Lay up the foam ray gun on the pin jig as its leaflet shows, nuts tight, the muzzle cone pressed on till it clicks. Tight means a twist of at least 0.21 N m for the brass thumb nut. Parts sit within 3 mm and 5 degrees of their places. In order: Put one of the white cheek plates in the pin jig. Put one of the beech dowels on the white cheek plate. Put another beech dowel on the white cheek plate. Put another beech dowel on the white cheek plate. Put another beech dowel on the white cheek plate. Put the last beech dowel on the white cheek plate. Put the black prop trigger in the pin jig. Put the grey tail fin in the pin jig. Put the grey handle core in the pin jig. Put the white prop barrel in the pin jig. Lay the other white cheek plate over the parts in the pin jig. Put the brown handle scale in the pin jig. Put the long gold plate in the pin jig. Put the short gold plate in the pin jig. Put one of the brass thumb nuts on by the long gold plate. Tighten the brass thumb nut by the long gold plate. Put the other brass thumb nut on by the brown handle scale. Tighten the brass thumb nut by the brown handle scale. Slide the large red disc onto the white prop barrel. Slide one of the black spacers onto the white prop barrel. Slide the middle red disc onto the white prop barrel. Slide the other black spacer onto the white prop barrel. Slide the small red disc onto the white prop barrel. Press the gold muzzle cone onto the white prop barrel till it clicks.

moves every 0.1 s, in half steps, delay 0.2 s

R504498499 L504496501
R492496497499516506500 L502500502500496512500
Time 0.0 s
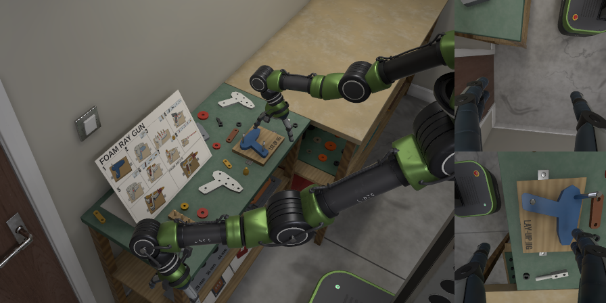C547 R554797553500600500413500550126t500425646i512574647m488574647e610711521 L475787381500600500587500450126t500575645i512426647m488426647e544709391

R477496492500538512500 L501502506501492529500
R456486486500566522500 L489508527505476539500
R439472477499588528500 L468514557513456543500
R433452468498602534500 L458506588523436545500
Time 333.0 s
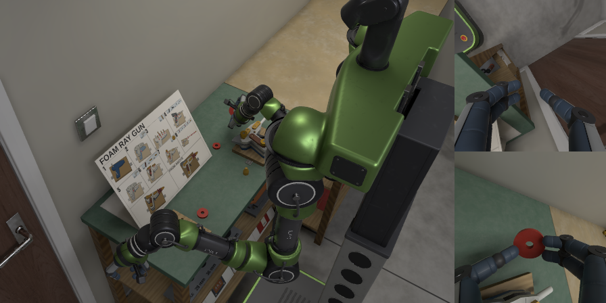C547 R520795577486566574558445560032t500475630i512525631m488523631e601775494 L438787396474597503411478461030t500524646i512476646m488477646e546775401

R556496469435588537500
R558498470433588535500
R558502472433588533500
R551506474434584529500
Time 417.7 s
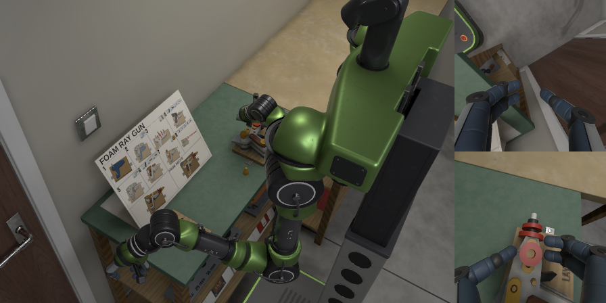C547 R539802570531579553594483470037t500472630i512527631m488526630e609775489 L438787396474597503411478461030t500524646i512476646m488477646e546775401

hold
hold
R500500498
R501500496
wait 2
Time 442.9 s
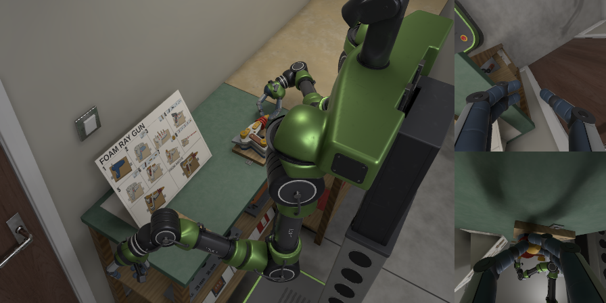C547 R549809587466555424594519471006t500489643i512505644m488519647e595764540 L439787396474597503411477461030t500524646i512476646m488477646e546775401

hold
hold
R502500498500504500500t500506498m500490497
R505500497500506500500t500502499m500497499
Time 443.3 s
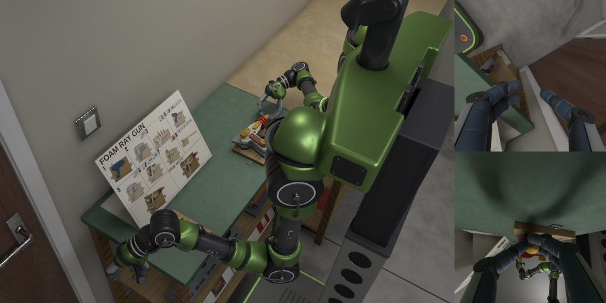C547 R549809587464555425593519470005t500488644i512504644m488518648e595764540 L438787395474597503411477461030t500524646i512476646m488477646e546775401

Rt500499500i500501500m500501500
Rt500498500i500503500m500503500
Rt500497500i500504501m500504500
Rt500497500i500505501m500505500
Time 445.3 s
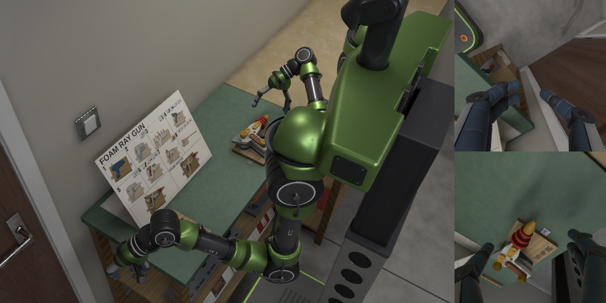C547 R552792583478597488596523517119t500432645i512567647m488568647e597774511 L438787396474597503411477461030t500524646i512476646m488477646e546775401

R499438459580472498500
R499454469561478499500
R501474482537486498500
hold
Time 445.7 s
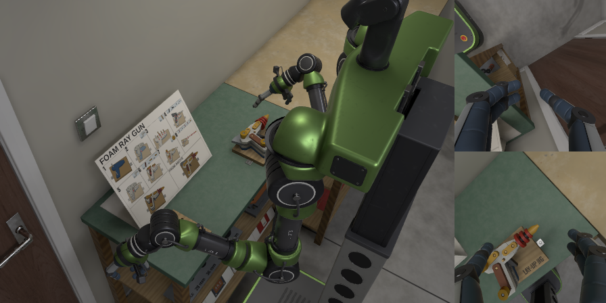C547 R552781577478591535590505542120t500431645i512568647m488568647e601775493 L438787395474597503411478461030t500524646i512476646m488477646e546775401

hold
hold
hold
hold
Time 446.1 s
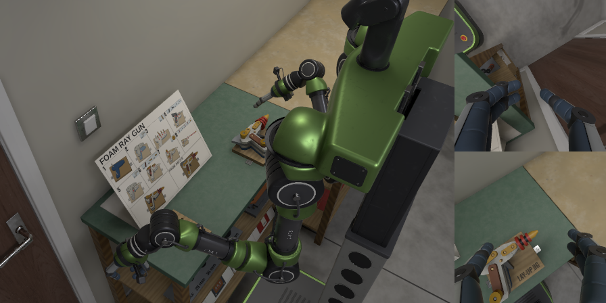C547 R552778576477587544589500546120t500431645i512568647m488568647e602775490 L438787396474597503411478461030t500524646i512476646m488477646e546775401

hold
hold
R502500498
hold
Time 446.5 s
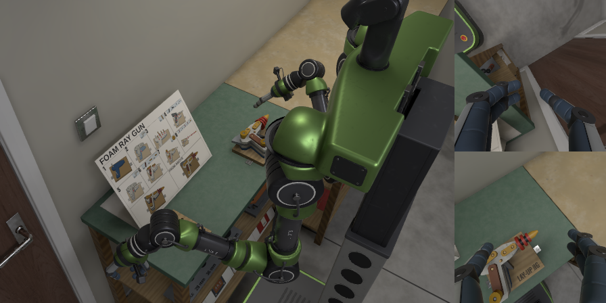C547 R552778576477587544589500546120t500431645i512568647m488568647e602775490 L438787396474597503411478461030t500524646i512476646m488477646e546775401

hold
hold
hold
hold
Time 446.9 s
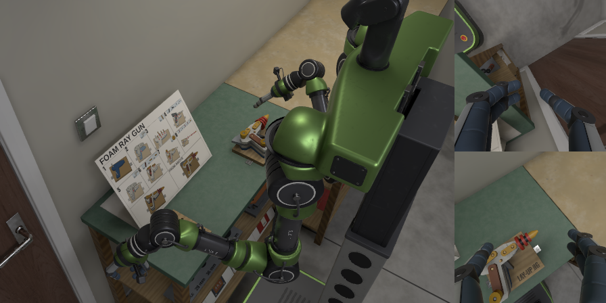C547 R552778576477587544589500546120t500431645i512568647m488568647e602775489 L438787396474597503411478461030t500524646i512476646m488477646e546775401

done
